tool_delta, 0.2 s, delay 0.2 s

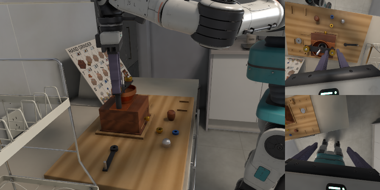R 302 68 1003, 0 100 0, 58 0 81, 128. L -90 229 636, -1 100 0, 2 0 -100, 35. Base. Camera 415, -2 38 93, 100 5 0

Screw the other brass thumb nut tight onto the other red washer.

R500500500 L500500500499500398500 B500500500
